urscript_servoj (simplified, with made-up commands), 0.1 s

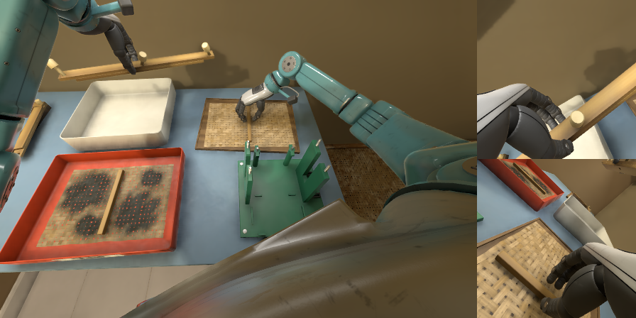R joints 51 44 -37 75 87 -69 -55, 557 -279 38, 3 6 -100, 43 90 7, 22, tips 15 29 124, 24 65 125, 6 67 125. L joints 85 3 -47 70 34 -90 38, 647 20 269, 5 -6 -100, -99 13 -6, 24, tips 15 -27 124, 24 -65 125, 7 -66 125. Torso joints 292. Base. Head -26 57. Camera 137 -30 513, 49 -23 -84, -44 -90 0
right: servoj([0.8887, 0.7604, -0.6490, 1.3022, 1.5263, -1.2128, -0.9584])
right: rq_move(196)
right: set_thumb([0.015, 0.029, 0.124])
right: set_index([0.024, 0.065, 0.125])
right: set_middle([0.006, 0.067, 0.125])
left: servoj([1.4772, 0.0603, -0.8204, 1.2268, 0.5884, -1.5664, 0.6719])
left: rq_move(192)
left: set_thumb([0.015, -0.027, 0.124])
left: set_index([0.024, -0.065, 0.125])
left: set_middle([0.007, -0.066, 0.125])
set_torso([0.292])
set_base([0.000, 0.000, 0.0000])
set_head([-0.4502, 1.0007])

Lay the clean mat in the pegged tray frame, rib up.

right: servoj([0.8770, 0.7501, -0.6503, 1.2825, 1.5228, -1.1995, -0.9792])
right: rq_move(215)
right: set_thumb([0.015, 0.031, 0.124])
right: set_index([0.024, 0.062, 0.125])
right: set_middle([0.006, 0.062, 0.125])
left: rq_move(231)
left: set_thumb([0.017, -0.045, 0.119])
left: set_index([0.023, -0.056, 0.122])
left: set_middle([0.006, -0.058, 0.122])
